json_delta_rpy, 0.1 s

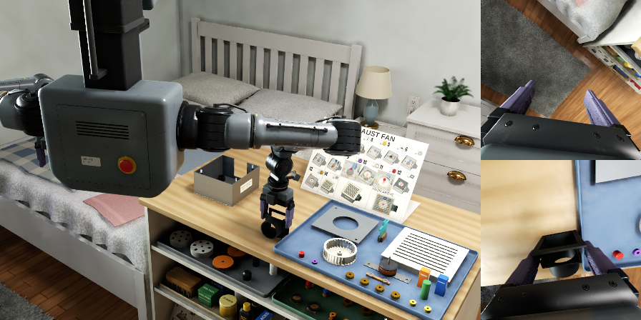R 328 -388 64, 0 0 -100, -41 -91 0, 86. L 331 401 182, 1 0 -100, 0 -100 0, 94. Base. Camera -1151 -533 1004, 88 16 -44, 19 -98 2

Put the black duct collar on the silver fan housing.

{"right": {"grip": 0.49}}
